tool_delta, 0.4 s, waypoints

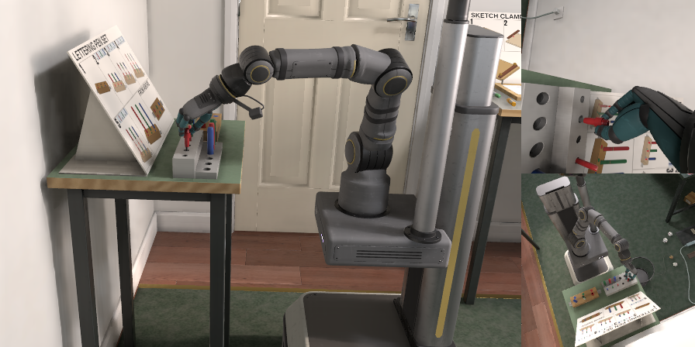R -149 382 1203, -36 80 48, -82 -2 -57, 3, tips 13 27 104, 13 49 106, 5 37 55. Base. Camera 472, 1 37 93, 100 -4 0

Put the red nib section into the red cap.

R437472484500501501497t501507498i501493497m500500500 B500500500
